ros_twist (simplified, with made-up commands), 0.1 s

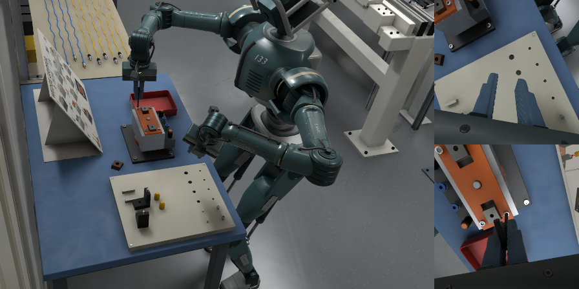R 472 -102 152, 0 0 -100, 98 -18 0, 5. L 369 220 156, 0 -48 -88, -77 56 -31, 24. Base. Camera 821 1250 1155, -34 -68 -65, -93 34 13

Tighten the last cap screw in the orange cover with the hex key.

right_twist: {linear: {x: -0.001, y: -0.001, z: 0.030}, angular: {x: 0.01, y: -0.01, z: 0.41}}
right_gripper: {position: 0.000}
left_twist: {linear: {x: 0.000, y: 0.000, z: 0.000}, angular: {x: 0.00, y: 0.00, z: 0.00}}
left_gripper: {position: 0.024}
cmd_vel: {linear: {x: 0.000, y: 0.000}, angular: {z: 0.00}}
